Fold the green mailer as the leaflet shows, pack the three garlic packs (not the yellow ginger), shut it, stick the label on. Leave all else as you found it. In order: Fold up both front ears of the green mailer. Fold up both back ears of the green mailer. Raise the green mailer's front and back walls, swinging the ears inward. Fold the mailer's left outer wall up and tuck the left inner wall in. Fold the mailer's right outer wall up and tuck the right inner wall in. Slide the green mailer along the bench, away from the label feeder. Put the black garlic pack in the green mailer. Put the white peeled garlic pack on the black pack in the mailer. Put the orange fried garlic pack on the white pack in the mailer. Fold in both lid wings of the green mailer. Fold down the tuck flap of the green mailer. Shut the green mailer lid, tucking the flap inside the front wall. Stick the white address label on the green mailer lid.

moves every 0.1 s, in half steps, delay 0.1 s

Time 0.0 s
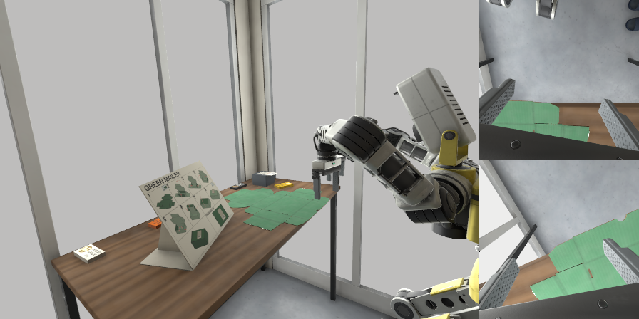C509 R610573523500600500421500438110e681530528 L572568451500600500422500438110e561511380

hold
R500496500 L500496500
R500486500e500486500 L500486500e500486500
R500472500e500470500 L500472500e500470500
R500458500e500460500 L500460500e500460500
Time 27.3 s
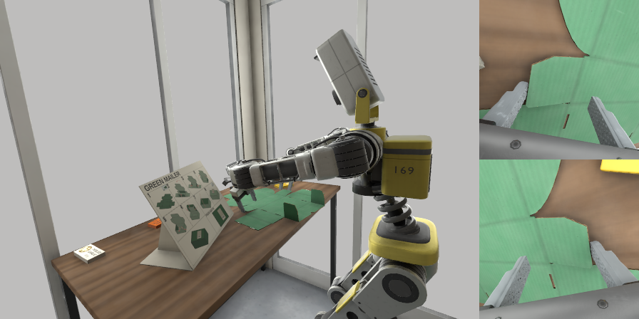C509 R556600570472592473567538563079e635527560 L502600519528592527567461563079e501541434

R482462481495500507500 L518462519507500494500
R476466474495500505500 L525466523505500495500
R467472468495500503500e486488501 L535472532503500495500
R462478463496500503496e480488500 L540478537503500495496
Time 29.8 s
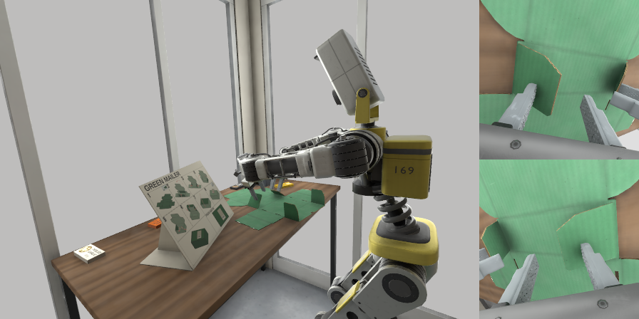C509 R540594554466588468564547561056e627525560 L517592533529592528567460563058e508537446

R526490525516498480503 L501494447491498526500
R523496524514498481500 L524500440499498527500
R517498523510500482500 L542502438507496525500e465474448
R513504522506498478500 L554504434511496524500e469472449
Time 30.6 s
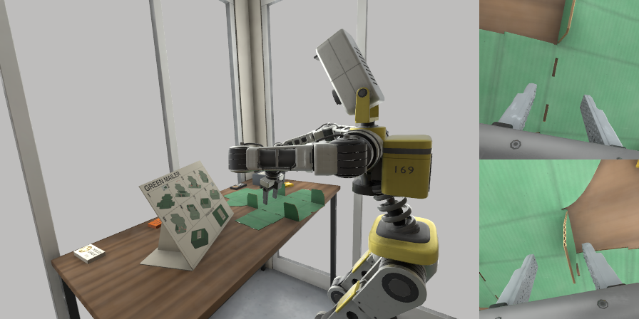C509 R547593564496598481573516567059e617520558 L528591506490595531574487566058e496526429

R498518519497496474500 L562502426514496528500
R497516517497498476500 L558502427514496528500
R497512515496498480500 L555502431511496524500e526510548
R498510511497498486500 L544500448508498519500e529506549
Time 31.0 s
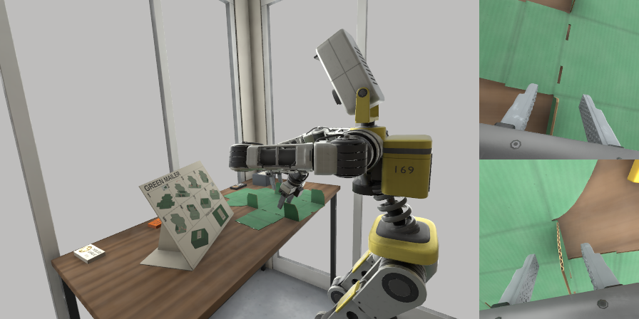C509 R546596568515596478573505568056e602524554 L541591490470587539573495568055e498526432

R499506506498500490500e470510482 L530498465505498513500
L514500481502498508500
hold
L502502500500500500500
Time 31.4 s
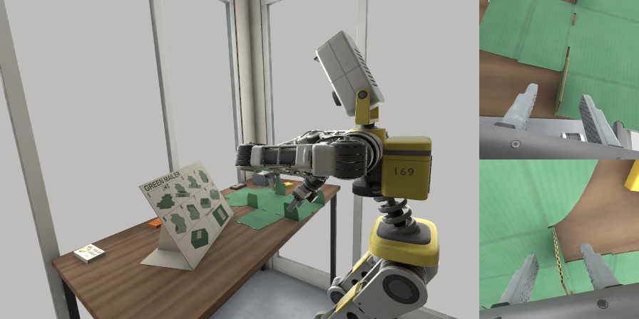C509 R546598570522594476573500569056e595527550 L548591482460581543573500569055e503527441

hold
R500500500502500500460 L500500500500500500460
R500500500500500500460 L500500502500500500460
R500500502500500500460 L503500505500500500466
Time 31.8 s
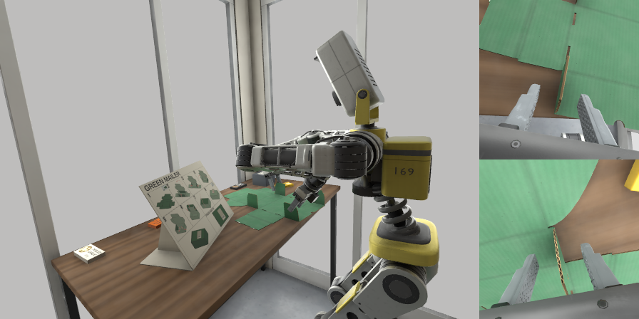C509 R546598570522595476573500569048e595527550 L548591482460581543573500569035e503528441

R498500500500500500482
L503502504
hold
hold
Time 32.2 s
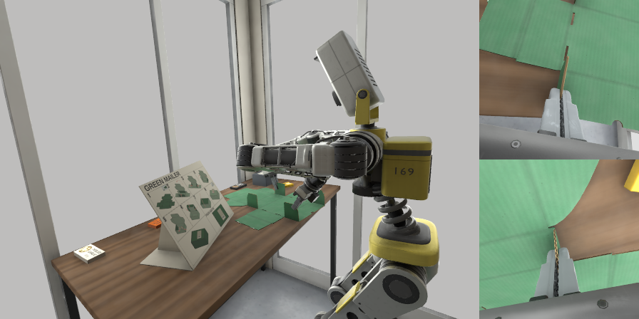C509 R546598570522595476573500569002e595527550 L549591482460581543573500569002e503528442

R500498500505500503500 L496498503493500495506
R502494498510500508506 L493494507487500488500
R505490497515500515500 L490490510480500482500
R507488494521500520500 L486488513477500476506
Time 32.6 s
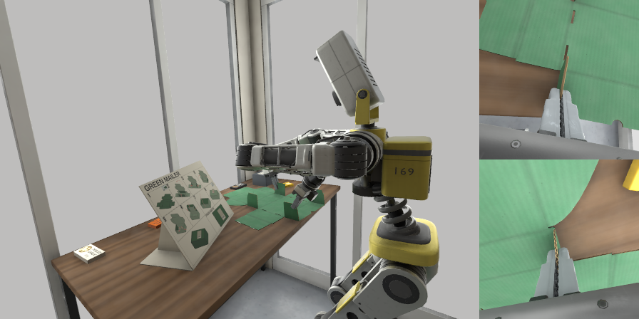C509 R546597570520596480573499568002e598525552 L548591483463584539573500568002e502527440

R509486492523500524500 L485488515474500475500
R510484488526498527506 L485488517474498475500
R511486485526498527500 L486488519474498475500
R511486483526498525500 L482490520476498474500
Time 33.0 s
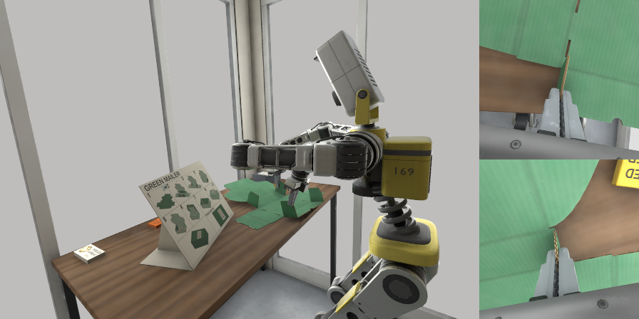C509 R548594569503600498573499568003e614516557 L545588486480596521573501568002e498524433

R511488483526498525500 L480494522476498474500
R513490483526498525500 L477498525479498478500e501500506
R514492481526498525500e552498506 L472502532489498488500e504500509
R514494479526496525500e557518507 L465508538502498500500
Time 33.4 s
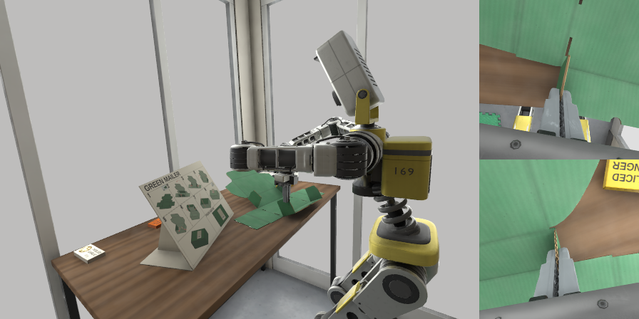C509 R550591566483597519574499568003e627512559 L542586490499600501573500568003e498525433

R514498479523496524500e548526504 L463516540507498507506
R512498479521496520500 L463524540510498508500
R512502479516496517500 L465532538510498510500
R514506477513496514500 L468538535512498510500
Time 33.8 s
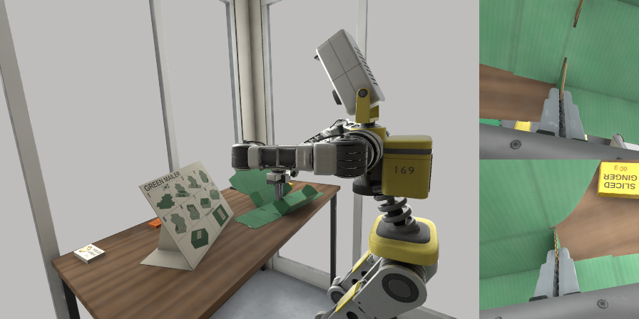C509 R553590563466586538574499568003e636515560 L535587497498600502573500568003e499525434

R519510472507498507500 L475542530510498510500
R522518469500498500500 L482542522510498508506
R524524468497496496506 L490534512
R527530470 L497526507
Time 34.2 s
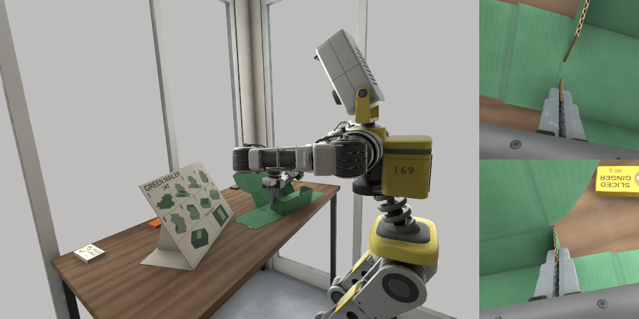C509 R556590559459579545574500567003e640518560 L529594503492599509573500568004e500528436

R525532472 L502520502
R521534475e506524501 L504518499500498502500
R517532482
R512532489
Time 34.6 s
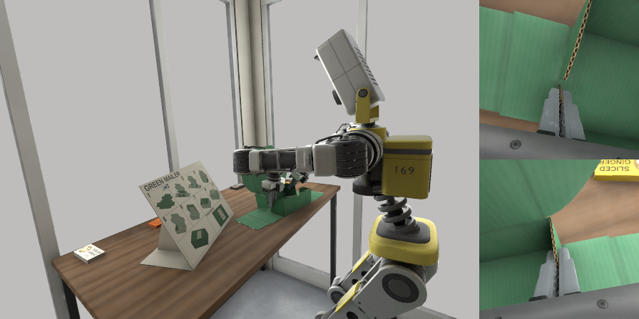C509 R561593554458579545573500568003e643522560 L528597504491599510573500568003e500530436

R505532495
R502532500
R500530502 L502508502
R501524504
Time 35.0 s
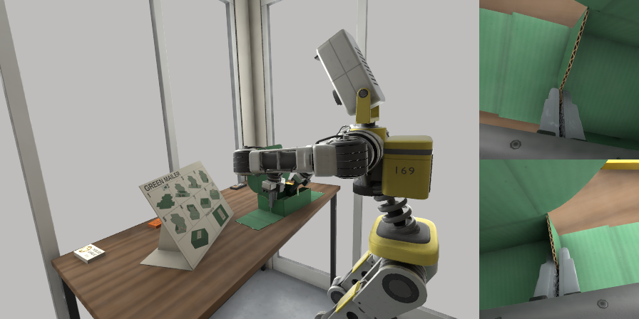C509 R562597552459580544573500568003e643524560 L528597504491599510573500569003e500530436

R501520504
hold
hold
L500502500500500500527
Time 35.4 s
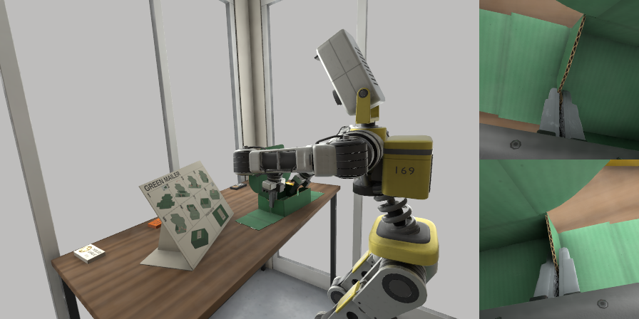C509 R562598552459580543573500569003e642524560 L529597504491599510573499569003e500530436

L500494500
L498482500502500500500
L496470499504500499500
L491450496507502496500
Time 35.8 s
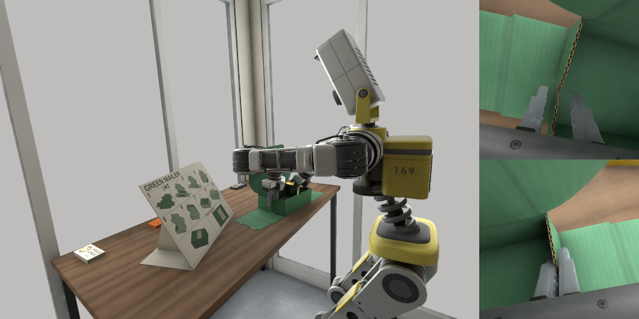C509 R562598552459580543573500569003e642524560 L528594504491599511573498568030e500529435

L482434490511502494496
L464454473514502491500
L444482456516504487496
R501516506498500498500 L431504445517504482500
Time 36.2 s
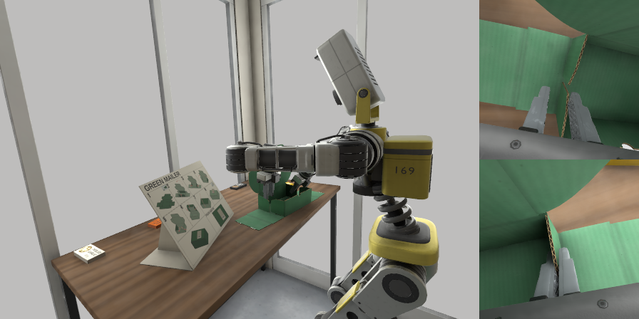C509 R562598552459580543573500569003e642524560 L523584500497598521574488567022e495525426

R501516506496500501500 L426512440517504482496
R501516506496500501500 L426516438517504482500
R501516506495500503500 L426516440515504483496
R501516506493500504500 L426516440515504483500e508516400
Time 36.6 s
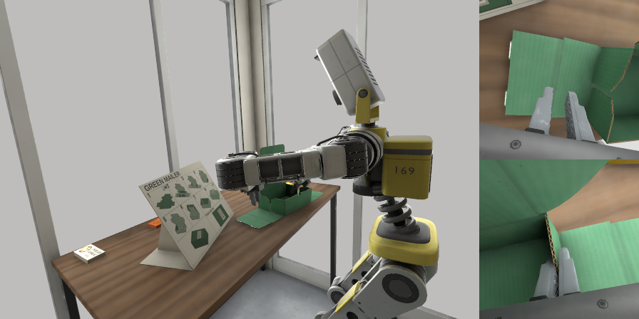C509 R562598552457580542573503569003e644524559 L507586486511594533573470562014e490530400

R501516506493500504500 L431522443515506483496e513514414
R501516506495500503500 L448540458515504485500e513518442
L466558472514504487497e511528465
R501516506498500500500 L483562487508502490500
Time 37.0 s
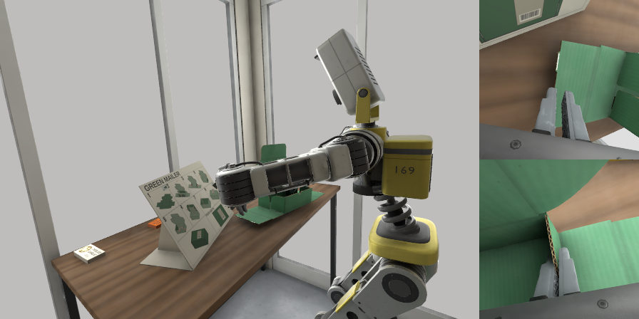C509 R562598552454580539573508568003e647525559 L494592475523587543570455555002e492534382

L493558497505502495497
L503542504
L503526504
hold
